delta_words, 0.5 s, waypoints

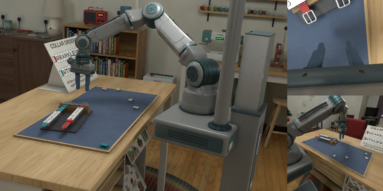R -266 492 1747, 1 100 1, -90 0 43, 42. Camera 601, 2 28 96, 100 -6 0

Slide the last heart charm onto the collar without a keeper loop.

R right 49 down 1 away 199 cw 11
